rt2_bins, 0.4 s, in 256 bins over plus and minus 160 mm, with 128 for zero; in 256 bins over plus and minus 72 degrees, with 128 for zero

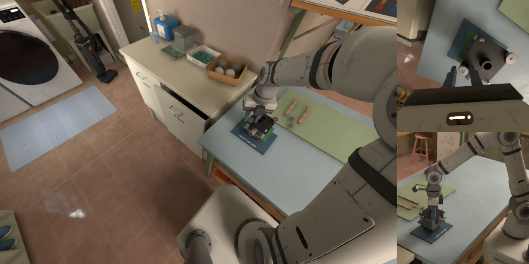R 404 292 129, -1 0 -100, 56 -83 0, 30. Base. Camera -26 198 626, 38 37 -85, 69 -72 0

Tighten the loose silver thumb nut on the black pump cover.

0 128 128 129 128 128 218 185 128 128 128
